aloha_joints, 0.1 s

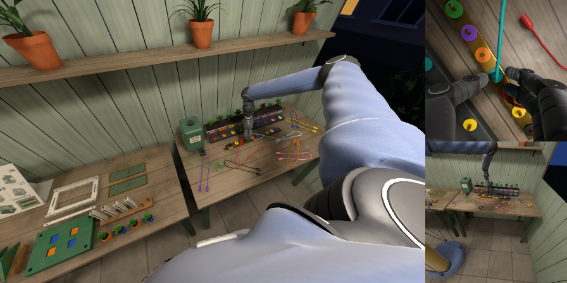R joints 91 53 -125 81 -65 1 -26, 739 -609 920, -9 -14 -98, -81 58 -1, 26, tips 0 -25 177, 15 24 178, -15 24 178. Torso joints 923. Base. Camera 130 -41 1737, 61 -26 -75, -40 -92 0
[1.586, 0.932, -2.187, 1.410, -1.126, 0.012, -0.454, 0.17, 0.000, -0.025, 0.177, 0.015, 0.024, 0.178, -0.015, 0.024, 0.178, 0.923, 0.000, 0.000, 0.000]

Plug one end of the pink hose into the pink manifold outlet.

[1.591, 0.933, -2.186, 1.413, -1.131, 0.012, -0.453, 0.17, 0.000, -0.025, 0.177, 0.015, 0.023, 0.178, -0.015, 0.024, 0.178, 0.924, 0.000, 0.000, 0.000]
